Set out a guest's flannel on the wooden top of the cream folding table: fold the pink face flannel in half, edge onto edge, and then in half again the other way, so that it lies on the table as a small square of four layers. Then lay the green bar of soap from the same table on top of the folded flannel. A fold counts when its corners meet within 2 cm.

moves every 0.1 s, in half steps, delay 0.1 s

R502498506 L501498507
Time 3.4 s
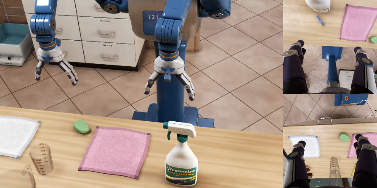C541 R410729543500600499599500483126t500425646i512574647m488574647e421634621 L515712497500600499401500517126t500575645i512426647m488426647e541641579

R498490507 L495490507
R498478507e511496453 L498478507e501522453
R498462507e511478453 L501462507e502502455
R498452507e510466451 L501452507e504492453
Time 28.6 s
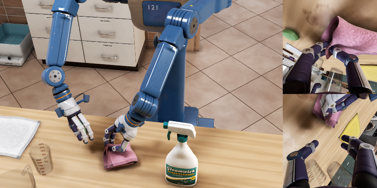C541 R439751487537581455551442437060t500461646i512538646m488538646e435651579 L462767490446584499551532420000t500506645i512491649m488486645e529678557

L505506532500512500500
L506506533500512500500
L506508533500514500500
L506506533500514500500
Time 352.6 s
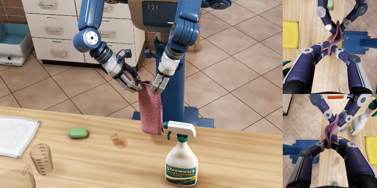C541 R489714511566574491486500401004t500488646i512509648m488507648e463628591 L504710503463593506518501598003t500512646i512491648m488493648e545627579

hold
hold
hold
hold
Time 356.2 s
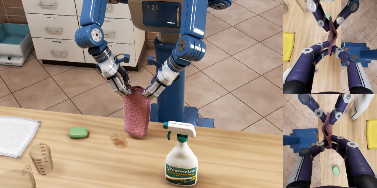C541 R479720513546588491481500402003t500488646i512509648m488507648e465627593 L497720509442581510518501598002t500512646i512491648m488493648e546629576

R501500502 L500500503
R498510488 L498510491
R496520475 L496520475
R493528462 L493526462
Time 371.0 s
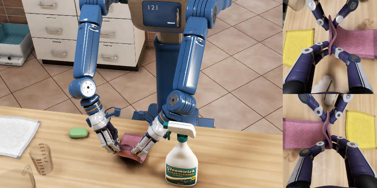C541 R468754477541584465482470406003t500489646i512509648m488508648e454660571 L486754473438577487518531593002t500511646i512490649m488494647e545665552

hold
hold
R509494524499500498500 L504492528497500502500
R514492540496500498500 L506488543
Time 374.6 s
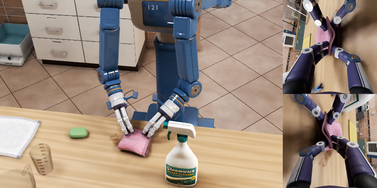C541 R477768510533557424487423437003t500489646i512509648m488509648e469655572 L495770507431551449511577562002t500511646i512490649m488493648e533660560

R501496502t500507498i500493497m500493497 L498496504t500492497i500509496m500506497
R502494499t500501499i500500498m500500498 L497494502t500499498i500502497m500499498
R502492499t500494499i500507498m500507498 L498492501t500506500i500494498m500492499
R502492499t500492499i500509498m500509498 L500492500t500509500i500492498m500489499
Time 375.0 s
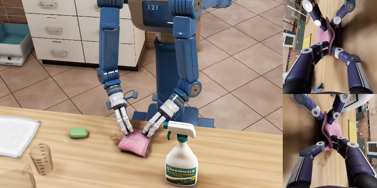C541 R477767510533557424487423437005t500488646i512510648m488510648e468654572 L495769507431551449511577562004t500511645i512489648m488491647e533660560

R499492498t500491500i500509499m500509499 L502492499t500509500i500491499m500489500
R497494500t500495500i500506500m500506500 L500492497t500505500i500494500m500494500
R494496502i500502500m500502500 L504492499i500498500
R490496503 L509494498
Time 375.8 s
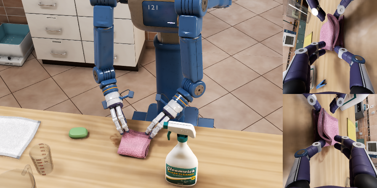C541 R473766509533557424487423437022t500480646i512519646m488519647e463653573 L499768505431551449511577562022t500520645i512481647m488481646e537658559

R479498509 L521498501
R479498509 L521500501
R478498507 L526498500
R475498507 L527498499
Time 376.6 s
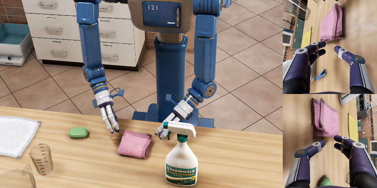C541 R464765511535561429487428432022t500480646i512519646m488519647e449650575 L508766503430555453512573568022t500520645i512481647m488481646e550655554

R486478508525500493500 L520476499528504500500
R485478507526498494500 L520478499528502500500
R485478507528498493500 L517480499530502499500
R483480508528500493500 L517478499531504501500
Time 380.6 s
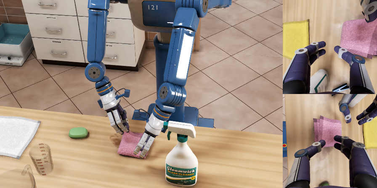C541 R474759505540582459482463409022t500480646i512519646m488519647e461643579 L489760478453584474517538591022t500520645i512481647m488481646e538658558

hold
hold
R503506508 L499506511
R503514508 L500516513
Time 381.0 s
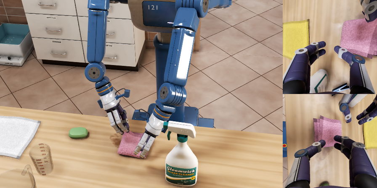C541 R474759505540582459482463409022t500480646i512519646m488519647e461643579 L489760478453584474517538591022t500520645i512481647m488481646e538658558

R502518506 L500520513
R502514506 L500514513
R501512507 L500510516
R499510508 L501508520
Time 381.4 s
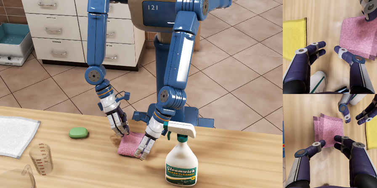C541 R474763505540582459482463409022t500480646i512519646m488519647e460645577 L489764479453584474517538591022t500520645i512481647m488481646e538660557

R497510510 L502508522
R496510511 L502506522
R497510510 L501506520
R497510510 L499504521
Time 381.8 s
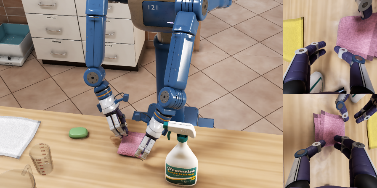C541 R472765506540582459482463409022t500480646i512519646m488519647e459647576 L489766481452584474517538591022t500520645i512481647m488481646e537661557

R497508510 L500504523
R499508511 L500504523
R499508511 L502504522
R499508511 L502502522
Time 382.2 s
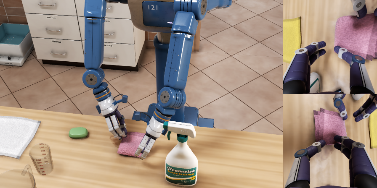C541 R471767506540582459482463409022t500480645i512519646m488519647e457648576 L489768483453584474517538591021t500520645i512481647m488481646e536660558

R499506508 L501500520
R502504509 L499502518
R503502508
hold
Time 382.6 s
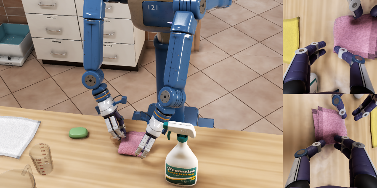C541 R470768507540582459482463409022t500480645i512519646m488519647e456649575 L489768484452584474517538591021t500520645i512481647m488481646e536660558

R503500508
hold
hold
R503502508
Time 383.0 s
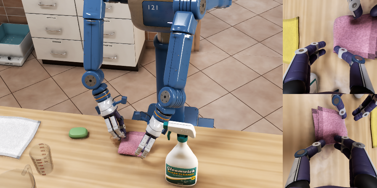C541 R470768507540582459482463409022t500480645i512519646m488519647e456649575 L489768484452584474517538591021t500519645i512481647m488481646e536660558

hold
R503504508t500501500
hold
R503502508
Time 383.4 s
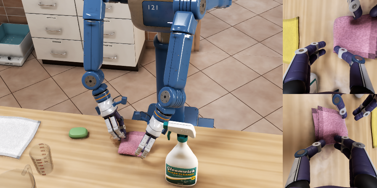C541 R470769507540582459482463409021t500481645i512519646m488519647e456649575 L489768484452584474517538591021t500519645i512481647m488481646e536660558

hold
R503498508
R505494506t500499500
R505488506
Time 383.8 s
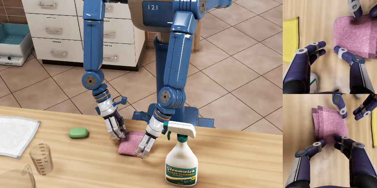C541 R470769507540582459482463409020t500481645i512519646m488519647e456649575 L489768484452584474517538591021t500519645i512481647m488481646e536660558

R503484508
R505478509
R507472509502500499500
R517476515509500495500
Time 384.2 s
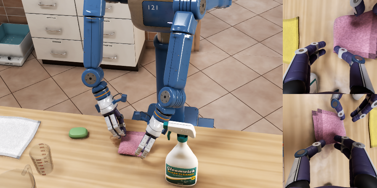C541 R471765507540582459482463409021t500480645i512519646m488519647e457647576 L489768484452584474517538591021t500519645i512481647m488481646e536660558

R523488520515500493500
R530494522519498492500
R531496524519498492500
R533496525520498489500
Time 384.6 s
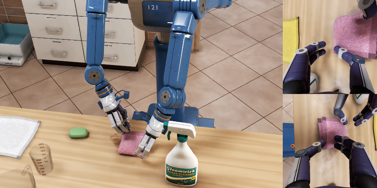C541 R475763510543584468481474405021t500480645i512519646m488519647e459645577 L489768484452584474517538591021t500520645i512481647m488481646e536660558

R533496525520498489500
R531496524521498491500
R531498524519500492500
R537504521517500492500
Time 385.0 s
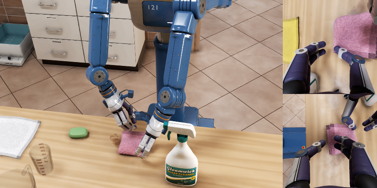C541 R481763514548585481481489402021t500480645i512519646m488519647e462646577 L489768484453584474517538591021t500519645i512481647m488481646e536660558

R542510520511500494500
R541514519505498496500 Lt500501501
R535516515
R523510513
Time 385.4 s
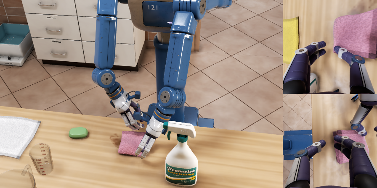C541 R488765517551585487481496402021t500480645i512519646m488519647e468648576 L489768484453584474517538591021t500520646i512481647m488481646e536660558

hold
hold
hold
R504498505
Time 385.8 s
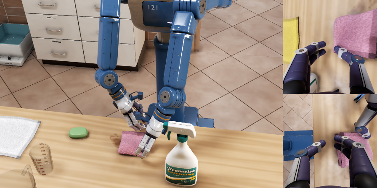C541 R490766518551585487481496402021t500480645i512519646m488519647e470649576 L489768484452584474517538591021t500520646i512481647m488481646e536660558

R504500505499500498500
R504506505493500498500 Lt500500499
R502512506487500500500
R503516508483500501500
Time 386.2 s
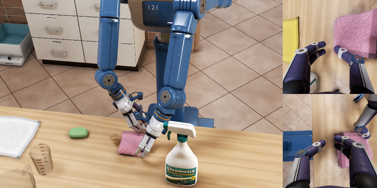C541 R490767517552584484481493402021t500480645i512519646m488519647e469649575 L489768484452584474517538591021t500519646i512481647m488481646e536660558

R503514510483500501500 Lt500501500
R505512509
R503508508
hold
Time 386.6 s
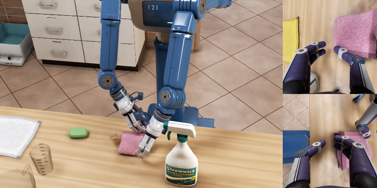C541 R490770518551583477481484403021t500480645i512519646m488519647e470650575 L489768484452584474517538591021t500519645i512481647m488481646e536660558

R502502506 Lt500501501
L502494512
L502492512
L500490513
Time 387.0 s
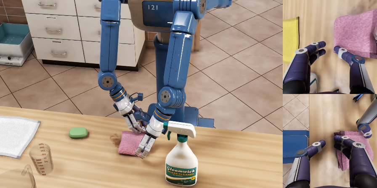C541 R489771518551583477481484403021t500480645i512519646m488518646e470650575 L489768484452584474517538591021t500520646i512481647m488481646e536660558

L499490511
L500486510
L499482508
L501478507
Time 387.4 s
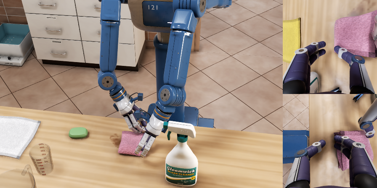C541 R489771518551583477481484403021t500480645i512519646m488518646e470650575 L489766484452584474517538591022t500520646i512481647m488481646e536659559

L498478504
L499480496
L500484490
L502490496
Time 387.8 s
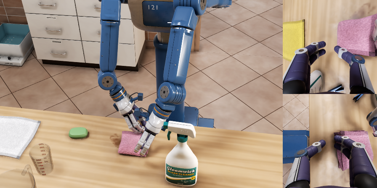C541 R489771518551583477481484403021t500480645i512519646m488518646e470650575 L489762482452584474517538591022t500520646i512481647m488481646e536657559

hold
hold
Rm500501501
hold
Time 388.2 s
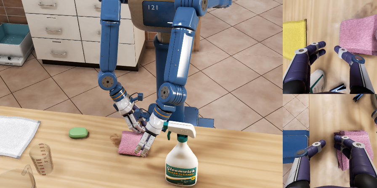C541 R489771518551583477481484403021t500480645i512519646m488518646e470650575 L489762481452584474517538591022t500520646i512481647m488481646e537657559

hold
L497496512507502499500
L497494515513500497500
L498492517519500495500
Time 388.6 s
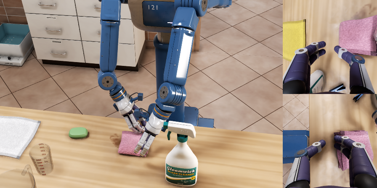C541 R489771518551583477481484403021t500480645i512519646m488518647e470650575 L489761481453585477518535592022t500520646i512481647m488481646e537658559

L498492517523500494500
L498494517523500494500
L498494517523500494500
L498496520525500493500
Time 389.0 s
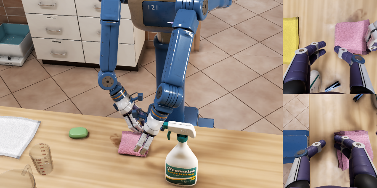C541 R489771518551583477481484403021t500480645i512519646m488518647e470650575 L488761483457590490518519596022t500520646i512481647m488481646e538660557

Rm500501500 L503500526527500492500
L504504530527500492500
L507514538527500492500
L510530541523500494500
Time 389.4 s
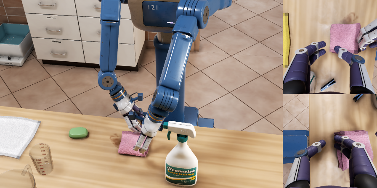C541 R489771518551583477481484403021t500480645i512519646m488518647e470650575 L488760485462593505518502598022t500520646i512481647m488481646e538667555

L514544543518500496500
L512548544
L512542544
L509526544504502499500
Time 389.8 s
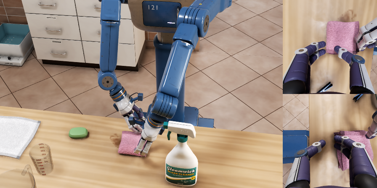C541 R489771518551583477481484403021t500480645i512519646m488518647e470650575 L488765487464593511518495598022t500520646i512481647m488481646e539674553

L509514544
L508508539503500500500
L509508537
L506504531
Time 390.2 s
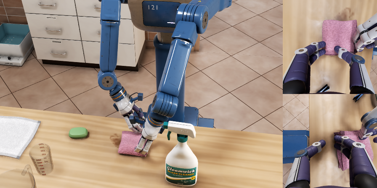C541 R489771518551583477481484403021t500480645i512519646m488518647e470650575 L489767491464593511518496598022t500520646i512481647m488481646e538671554

L505504529502500499500
hold
hold
L504502518
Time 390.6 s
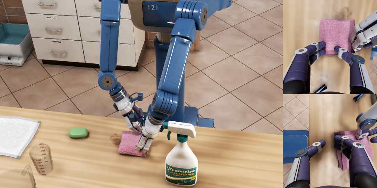C541 R489771518551583477481484403021t500480645i512519646m488518647e470650575 L489767493464593510518496598022t500520646i512481647m488481646e537668555

hold
Lt500501500i500498500m500498500
L501498514498502501500
L500496516494502502500
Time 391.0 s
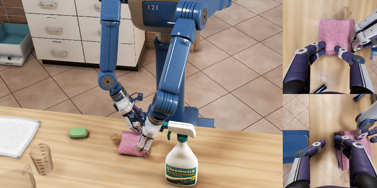C541 R489771518551583477481484403021t500480645i512519646m488518647e470650575 L489767493464593511518496598023t500520646i512481647m488481646e537668555

L501498517492500503500
L501498517492500503500
L498498514492500503500
L499496511491502502500
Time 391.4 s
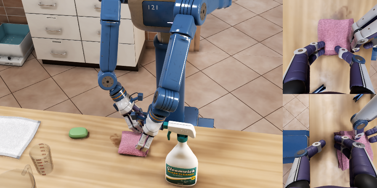C541 R489771518551583477481484403021t500480645i512519646m488518647e470650575 L490767494463593506518501598024t500521646i512480647m488479647e536665556

L500498513491502502500
L500498513491500502500
L500498513492500503500
L500498513492500503500
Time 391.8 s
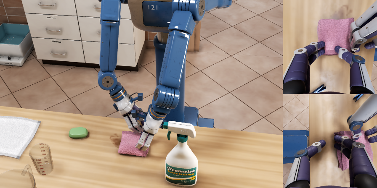C541 R489771518551583477481484403021t500480645i512519646m488518647e470650575 L490768495462593500518507598024t500521646i512480647m488479647e535661558

hold
hold
Lt500501499
hold
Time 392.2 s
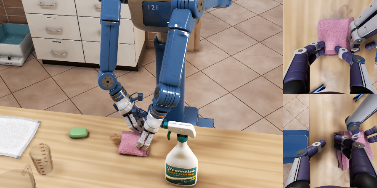C541 R489771518551583477481484403021t500480645i512519646m488518647e470650575 L490768495461592497518510598024t500521646i512480647m488479647e534660559

Lt500501500
L499498508504502499500
L499502508510502500500
L498502507512502498500
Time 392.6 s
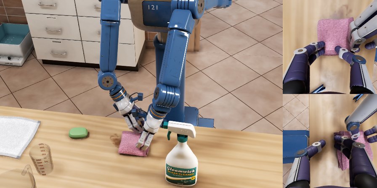C541 R489771518551583477481484403021t500480645i512519646m488518647e470650575 L490768495462593500518508598025t500521645i512480647m488479647e534660559

Rm500501500 L499502506512500498500
L499500506512500498500
L498500507510500500500
L499500508507500499500
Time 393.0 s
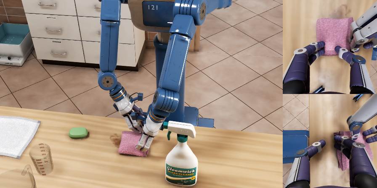C541 R489771518551583477481484403021t500480645i512519646m488519646e470650575 L490769495463593507518500598025t500521645i512480647m488479646e536665557

R505498506m500501501 L499500508506500501500
R505494506
R505490509 L499498508
R502484512
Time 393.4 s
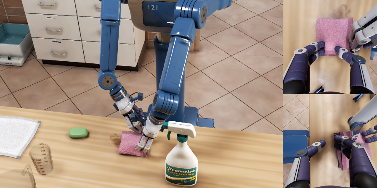C541 R490770518551583477481484403022t500480645i512519646m488519647e470650575 L490769495464593510518496598025t500521645i512480647m488480646e537667555

R497478515 Lm500500501
R486474514 Lt500501500
R473474511m500499499
R459472510
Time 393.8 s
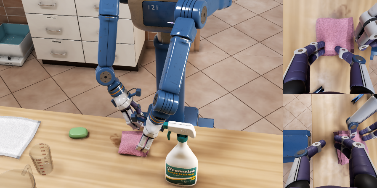C541 R487766519551583476481484403022t500480645i512519646m488519647e469647577 L490769495464593510518496598025t500521645i512480647m488480647e537667555

R448468508
R439466507
R434468507501500502500
R433472502504500502500 Lm500499500
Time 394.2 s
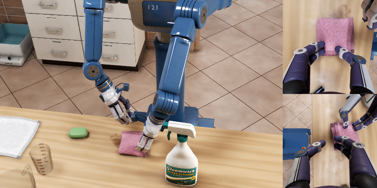C541 R476760520551583477481485403021t500480645i512519646m488518646e458642580 L490769495464593510518496598025t500522645i512480647m488480647e537667555

R430474499506500501500
R436478500506500501500
R444482501504500502500 Lm500499500
R458486502
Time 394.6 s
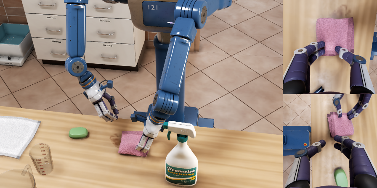C541 R462755520551584479481488403021t500480645i512519646m488518646e443640584 L490769495464593510518496598025t500522645i512480647m488480647e537667555

R471490502501500502500
R484494502
R497496502501500502500
R501498502 Lm500499500
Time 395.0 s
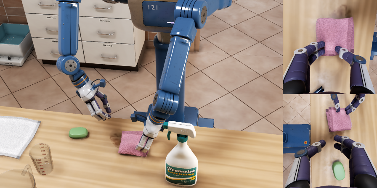C541 R456754519550584480481489403021t500480645i512519646m488518646e437640586 L490769495464593510518496598025t500522645i512480647m488480646e537667555

hold
L500498510500502500500t500507501i500494500m500492501
L500498513498504501500t500517500i500486500m500482500
L502498516497508502500t500519500m500480500
